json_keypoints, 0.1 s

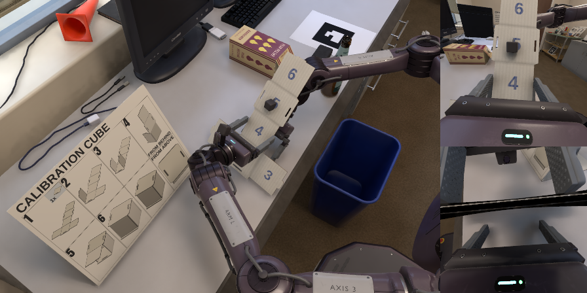R 591 -3 22, 10 74 -67, 99 -13 0, 110. L 592 2 125, -13 -97 -19, -99 13 0, 89. Camera 295 540 926, 36 -44 -82, -79 -62 -1
{"right": {"points": [580.0, -91.6, 102.3, 527.0, 5.3, 22.2, 655.9, -11.7, 21.8]}, "left": {"points": [607.5, 118.6, 147.8, 538.3, 8.9, 124.4, 646.1, -5.2, 124.8]}}

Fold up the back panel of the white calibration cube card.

{"right": {"points": [580.1, -88.7, 102.3, 527.7, 8.6, 22.2, 656.5, -9.0, 22.1]}, "left": {"points": [606.1, 113.2, 147.7, 542.0, 3.8, 120.3, 639.9, -9.0, 120.4]}}
